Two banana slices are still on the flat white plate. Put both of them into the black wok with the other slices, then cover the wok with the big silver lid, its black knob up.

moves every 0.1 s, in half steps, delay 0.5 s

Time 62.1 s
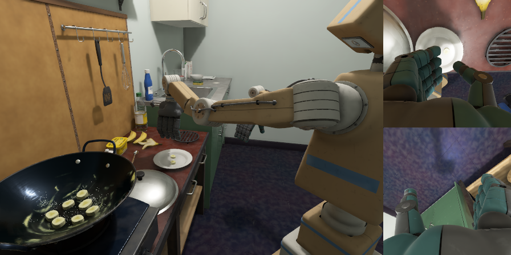C522 R595637561500600499415500448157t500404681i543593684m514593684r486593684l457593684e646588497 L472613506498600502524499597029t500529680i543475683m514475683r486475683l457475683e516561434

R501530497e493534509 L503530497e498532511
R502524499e492532512 L503524497e498530511
R502516499e493520509 L503516497e500518511
R503510497e492508507 L504508494e502504510
R503504497e493498505 L502502495e504494509
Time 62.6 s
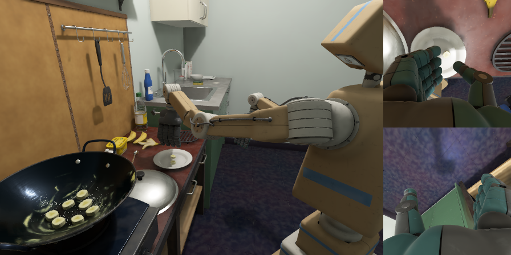C522 R595647560500600499415500448157t500404681i543593684m514593684r486593684l457593684e646600497 L472623506498600502524499597029t500529680i543475683m514475683r486475683l457475683e515574434

L503500497
R502500499
hold
hold
hold
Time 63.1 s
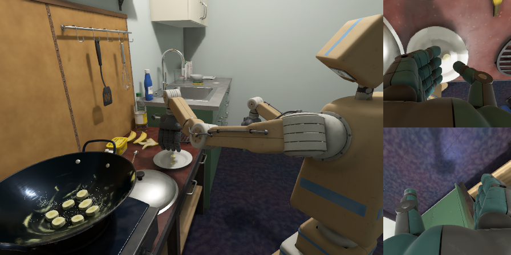C522 R595652560500600499415500448157t500404681i543593684m514593684r486593684l457593684e646608498 L472628506497600502524499597029t500529680i543475683m514475683r486475683l457475683e514582434

R501502497 L502502495
R503514497e493508505 L504514494e503506507
R503526497e494524507 L505526496e502522510
R503528497e494528507 L503528497e500526511
R500512500e492514507 L501512497e499512509
hold
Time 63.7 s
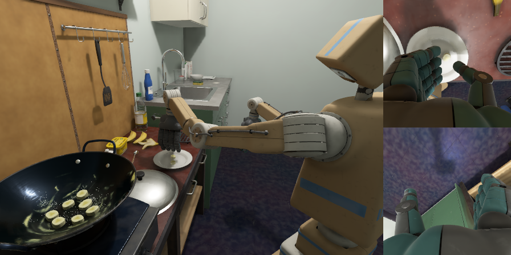C522 R595652561500600499415500448157t500404681i543593684m514593684r486593684l457593684e646608498 L472628506498600502524499597029t500529680i543475683m514475683r486475683l457475683e514582434

L503492497
R503496497
hold
hold
L503500497500502500500
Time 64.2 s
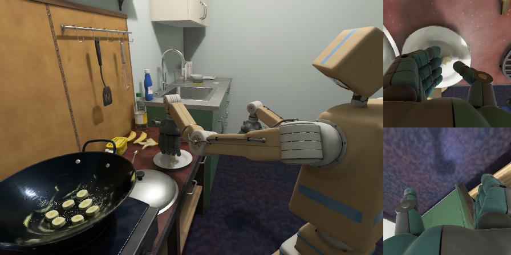C522 R595658561500600499415500448157t500404681i543593684m514593684r486593684l457593684e646614499 L472634506498600502524499597029t500529680i543475683m514475683r486475683l457475683e513589434

L505504496500508500500
L504508494500512500500
L502508495497512499500
L503506497497512499500
L506506498499512498500
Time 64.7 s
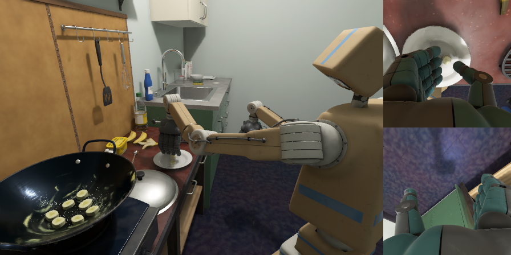C522 R596658561500600499415500448157t500404681i543593684m514593684r486593684l457593684e646614499 L472634506498600502525499597029t500529680i543475683m514475683r486475683l457475683e514589434

L505508496499510498500
L502508495497510499500
L503506497
L505506496
L505508496
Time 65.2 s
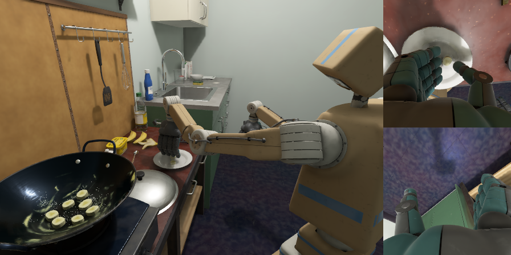C522 R596658561500600499415500448157t500404681i543593684m514593684r486593684l457593684e646614499 L473637506499600500536500593029t500529680i543475683m514475683r486475683l457475683e514589435

L503508497
L503508497
L503508497
L504496494
hold
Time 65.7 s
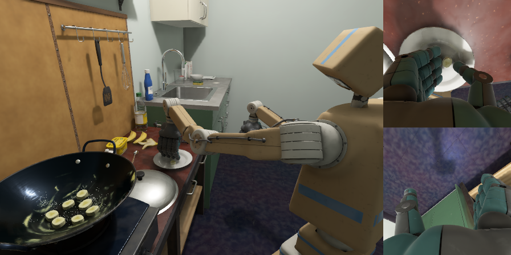C522 R596658561500600499415500448157t500404681i543593684m514593684r486593684l457593684e646614499 L473640506500600499540501592029t500529680i543475683m514475683r486475683l457475683e515589435

hold
L503496497
hold
hold
L503500497
